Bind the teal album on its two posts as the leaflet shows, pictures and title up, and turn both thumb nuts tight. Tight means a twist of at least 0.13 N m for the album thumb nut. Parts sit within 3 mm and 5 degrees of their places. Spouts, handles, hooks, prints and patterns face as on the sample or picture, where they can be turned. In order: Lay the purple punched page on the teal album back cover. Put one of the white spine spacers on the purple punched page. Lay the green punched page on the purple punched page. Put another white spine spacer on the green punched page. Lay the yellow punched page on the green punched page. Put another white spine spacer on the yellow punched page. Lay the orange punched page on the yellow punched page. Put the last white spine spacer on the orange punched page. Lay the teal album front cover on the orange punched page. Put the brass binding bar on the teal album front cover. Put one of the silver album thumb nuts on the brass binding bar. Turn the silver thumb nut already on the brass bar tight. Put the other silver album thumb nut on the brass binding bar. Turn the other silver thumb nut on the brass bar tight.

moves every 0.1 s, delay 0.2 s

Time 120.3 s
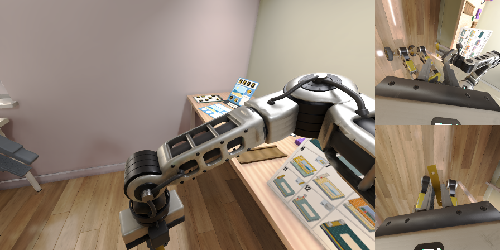C530 R484603292500600500589500545017e551525308 L426555304574568503568426504030e373546237

B445495585
B445495584
B445496584
B446496583
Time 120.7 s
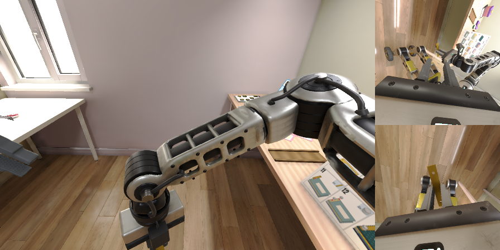C530 R484603292500600500589500545017e551525308 L426555304574568503567426504030e373546237

B447496581
B448496578
B450497576
B452497573
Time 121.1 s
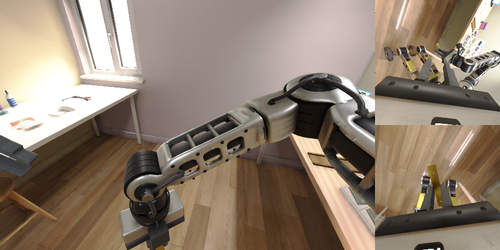C530 R484603292500600500589500545017e551525308 L426555304574568503567426504030e373546237

B455497570
B457497566
B460498561
B463498557
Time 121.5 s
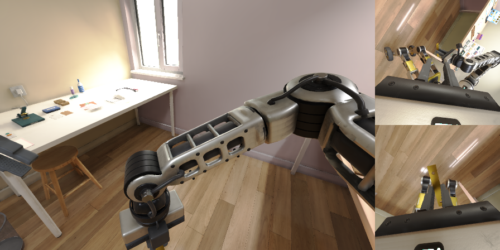C530 R484603293500600500589500545017e551525308 L426555304574568503567426504030e373546237

B466498552
L501500501 B469499547
B473499541
B477499536
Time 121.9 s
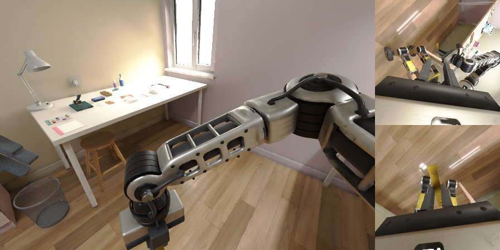C530 R484603293500600500589500545017e551525308 L426555304574568503568426504030e373546237

B480499530
B484500524
B488500518
R501500501 L501500502 B493500511
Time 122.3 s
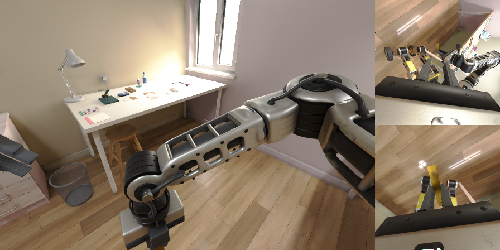C530 R484603292500600500589500545017e551525308 L426555304574568503568426504030e373546238

B497500505
B496500497
L500501500 B488500486
B477501473
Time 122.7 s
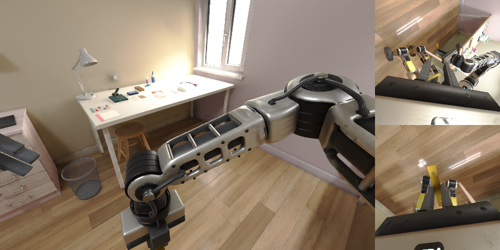C530 R484603293500600500589500545017e551525308 L426555305574568503568426504030e373547238

B467501462
L501499499 B459502452
B451503443
R501499499 B445503435
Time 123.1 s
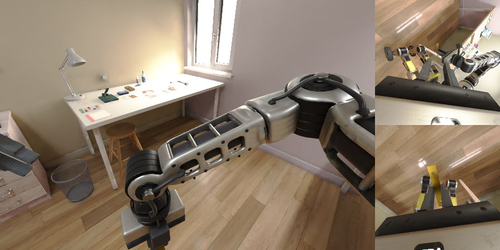C530 R484603293500600500589500545017e551525307 L426555304574568503568426504030e373547238

R501499499 B440504429
R501500500500501500500 L501500500 B437504425
L500500501 B435505423
B435505423
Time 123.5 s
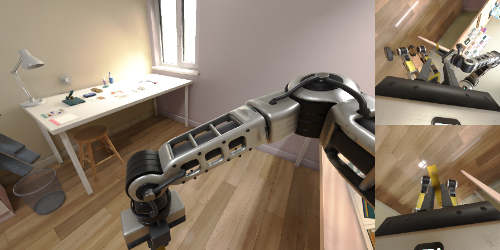C530 R485603292500600500589500545017e551525307 L426555305573568503568426504030e373547238

B437504425
B440504429
B445504434
B451503442
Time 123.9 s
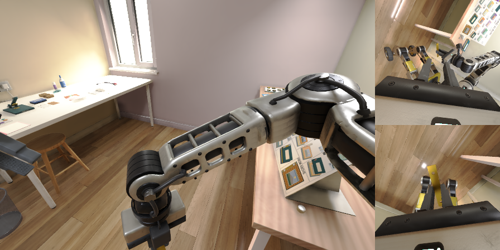C530 R485603293500600500590500545017e552525308 L426555305573568503568426504030e373547239

L499500500 B458502450
R499500501 L499500500 B466501460
B476501471
B486500483
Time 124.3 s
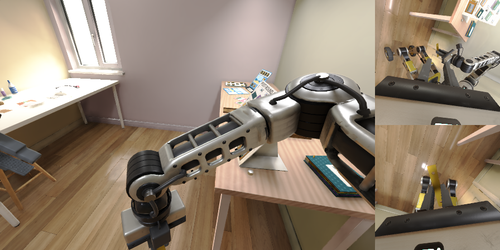C530 R485603293500600500590500545017e552525308 L426555305573568503568427504030e373547239

R499500501500499500500 L499501501
L499501500
R499500500
hold
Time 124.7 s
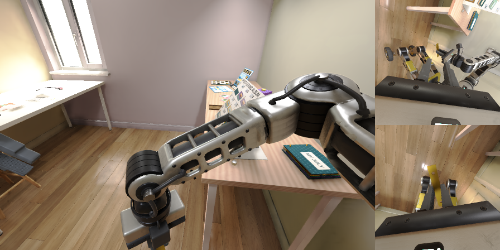C530 R485603293500600500589500545017e551525308 L426555305573568503568426504030e373547238

hold
hold
hold
B505500495
B515500485
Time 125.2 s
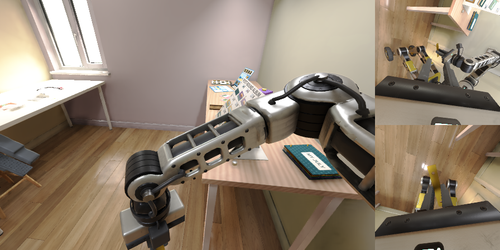C530 R484603293500600500589500545017e551525308 L426555304573568503568426504030e373547238

B528499471
L501501503 B540498458
B550498447
R501500501 B557497440
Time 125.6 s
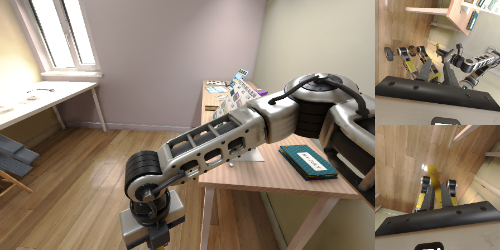C530 R484603293500600500589500545017e551525308 L426555305574568504568426504030e373547238

B561497436
L501500501 B562496435
B560496436
B555497442
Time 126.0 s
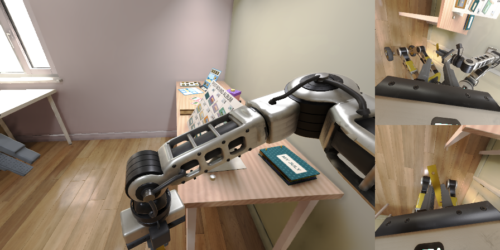C530 R485603293500600500589500545017e552525308 L426555305574568503568426504030e373547238

B548498450
B537498461
B525499473
L500499497 B512500487
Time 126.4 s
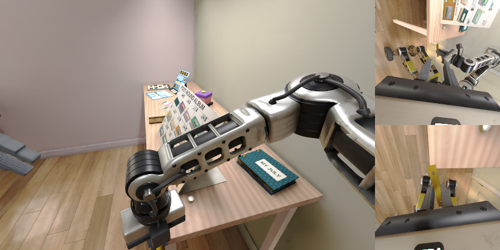C530 R485603292500600500589501545017e552525307 L426555305574568503568426504030e373547238

L498499497
R499499499
hold
hold
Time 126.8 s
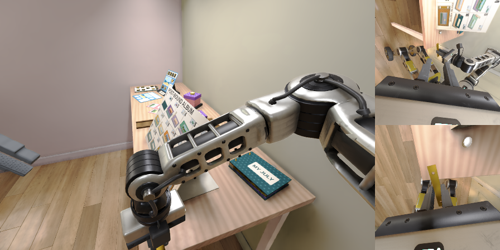C530 R485603292500600500589501545017e552525307 L426555304573568503568426504030e373547238

hold
hold
R511500506500504500500
R523501512500509500500
